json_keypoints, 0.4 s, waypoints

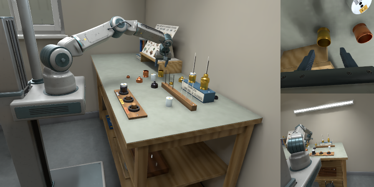R 724 345 93, 6 50 -86, -99 14 1, 64. Base. Camera 215 -931 432, 25 89 -39, 97 -26 2
{"arm": {"points": [716.8, 284.9, 196.3, 765.6, 339.0, 92.2, 682.9, 350.7, 93.1]}, "base": [0.0, 0.0, 0.000]}

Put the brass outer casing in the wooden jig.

{"arm": {"points": [720.3, 285.5, 188.3, 770.0, 340.0, 84.8, 687.4, 352.1, 85.2]}}
